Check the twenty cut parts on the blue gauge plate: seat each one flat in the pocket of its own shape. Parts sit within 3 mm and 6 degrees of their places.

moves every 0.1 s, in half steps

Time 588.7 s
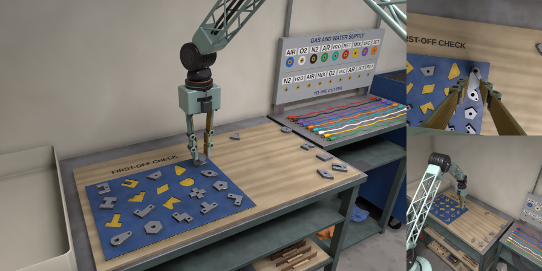C526 R496630487502600500592498539034e560470423

R395510478500538504500
R419520483500530504500
R450532490500518504500
R476534495500508504500
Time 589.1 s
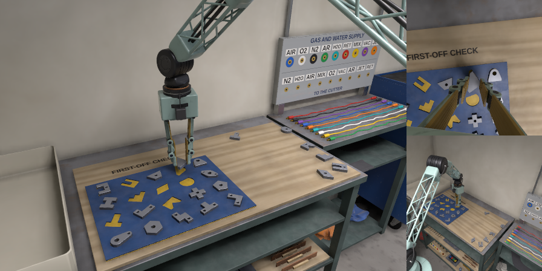C526 R481634483502600500598498521034e550478421

R493526502500502504500
R499514502
R502504501
hold
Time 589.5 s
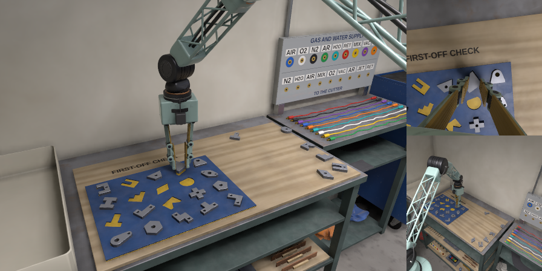C526 R480638483500600500598500521034e549479422

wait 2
R500502500
R500506500
R500508500
R500508500
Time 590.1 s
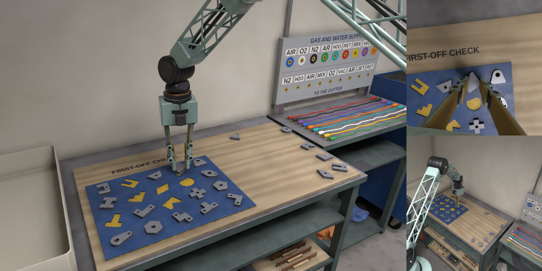C526 R480639483500600500598500521034e549480422

R500508500
R500506500
R500504500
hold
